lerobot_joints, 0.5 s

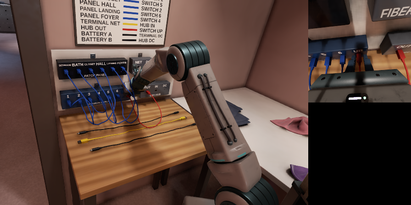R joints 46 39 -16 86 38 14 -32, 464 -612 109, 39 -58 -71, -83 -55 0, 24. Torso joints 404. Base. Camera 303 333 555, 2 -89 -45, -99 -8 11
{"j1.pos": 46.1, "j2.pos": 39.0, "j3.pos": -16.0, "j4.pos": 85.5, "j5.pos": 38.2, "j6.pos": 14.2, "j7.pos": -31.6, "grip.pos": 22, "t1.pos": 404.2, "forward.pos": 0.0, "left.pos": 0.0, "turn_left.pos": 0.0}

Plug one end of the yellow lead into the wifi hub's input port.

{"j1.pos": 51.5, "j2.pos": 31.9, "j3.pos": -12.8, "j4.pos": 91.6, "j5.pos": 38.0, "j6.pos": 15.0, "j7.pos": -36.4, "grip.pos": 22, "t1.pos": 404.2, "forward.pos": -0.1, "left.pos": 0.0, "turn_left.pos": 0.0}
